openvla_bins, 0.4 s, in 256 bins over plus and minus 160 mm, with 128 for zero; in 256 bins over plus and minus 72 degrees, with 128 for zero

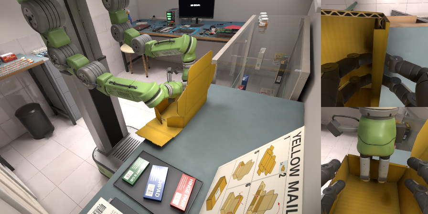R 110 -98 820, 56 -22 80, 83 8 -56, 98, tips 18 -57 146, 18 56 147, -18 56 147, -18 -56 147. L 168 -68 912, 20 83 51, 58 -52 63, 5, tips 19 13 143, 18 -8 141, -18 -9 142, -18 12 143. Base. Camera 544, -10 -79 -61

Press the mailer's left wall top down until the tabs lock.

80 161 75 110 122 143 158 128 141 128 128 119 128 128 119 128 128 136 128 129 123 126 131 130 128 22 128 132 128 128 124 129 128 124 128 128 132 129 128 128 128
